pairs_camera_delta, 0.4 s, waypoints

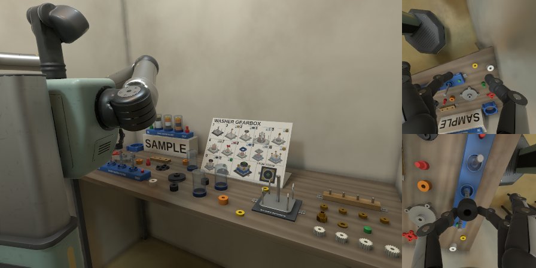R -434 58 1214, 3 98 18, -21 18 -96, 32, tips 0 -28 145, 23 81 144, 0 21 146, -23 80 144. L -730 -48 1208, 3 97 22, -55 -17 82, 61, tips 0 41 145, 23 -102 129, 0 -39 146, -23 -99 133. Base. Camera 1291, -3 -97 -22

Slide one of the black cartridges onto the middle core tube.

R: position x=+6 y=+5 z=-1 rotation rx=-0.3 ry=+0.0 rz=-0.1 grip=-16 thumb thumb_x=+0 thumb_y=+5 thumb_z=-1 index index_x=+0 index_y=+0 index_z=+0 middle middle_x=+0 middle_y=-8 middle_z=-2 ring ring_x=+0 ring_y=+0 ring_z=+0 | L: position x=+0 y=+1 z=+0 grip=+1 thumb thumb_x=+0 thumb_y=+0 thumb_z=+0 index index_x=+0 index_y=+0 index_z=+0 middle middle_x=+0 middle_y=+0 middle_z=+0 ring ring_x=+0 ring_y=-4 ring_z=-4 | base forward=+0 left=+0 turn_left=+0.0
